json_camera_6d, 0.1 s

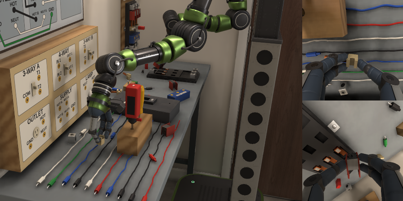R 53 -198 1947, -41 82 39, -70 -2 -71, 23, tips 0 -20 145, 12 20 147, -12 20 146. L -166 117 1241, -3 92 40, -38 36 -85, 17, tips 0 16 145, 12 -18 146, -12 -17 147. Base. Camera 1492, 4 -93 -38
{"right": {"position": [0.053, -0.198, 1.947], "rotation": [0.579, 0.567, -0.585, -0.702, -0.017, -0.712], "gripper": 0.023, "thumb": [0.000, -0.020, 0.145], "index": [0.012, 0.020, 0.147], "middle": [-0.012, 0.020, 0.146]}, "left": {"position": [-0.166, 0.117, 1.241], "rotation": [0.922, 0.183, -0.340, -0.385, 0.357, -0.851], "gripper": 0.017, "thumb": [0.000, 0.016, 0.145], "index": [0.012, -0.018, 0.146], "middle": [-0.012, -0.017, 0.147]}, "base": [0.000, 0.000, 0.000]}

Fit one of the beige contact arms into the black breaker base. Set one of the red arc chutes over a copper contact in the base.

{"right": {"position": [0.056, -0.205, 1.966], "rotation": [0.184, 0.523, -0.832, -0.872, -0.304, -0.384], "gripper": 0.008, "thumb": [0.000, -0.013, 0.143], "index": [0.012, 0.013, 0.145], "middle": [-0.012, 0.013, 0.144]}, "left": {"position": [-0.166, 0.116, 1.241], "rotation": [0.922, 0.184, -0.340, -0.385, 0.357, -0.851], "gripper": 0.003, "thumb": [0.000, 0.008, 0.142], "index": [0.012, -0.012, 0.144], "middle": [-0.012, -0.010, 0.144]}, "base": [0.000, 0.000, 0.000]}
